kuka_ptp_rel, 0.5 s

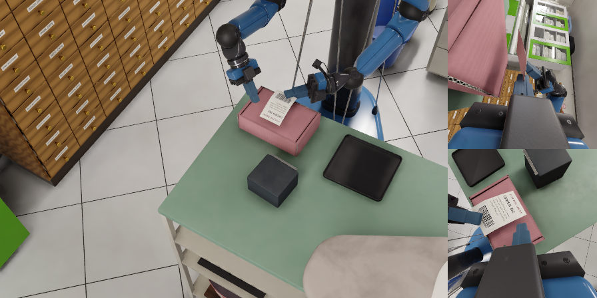R joints -3 10 103 31 -96 -56, 536 -80 965, 22 53 -82, 92 -39 0, 0. L joints -15 -18 96 112 -30 -24, 460 4 949, 73 -68 0, 0 0 100, 0. Torso joints 743. Base. Camera 1505 512 2324, -45 -35 -82, -52 85 -7

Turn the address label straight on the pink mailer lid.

R: PTP_REL {A1 -7.26, A2 1.18, A3 -4.25, A4 -2.48, A5 6.06, A6 4.29}
L: PTP_REL {A1 -0.91, A2 1.20, A3 -5.63, A4 7.68, A5 -1.10, A6 -8.67}
L: GRIP(0.0)
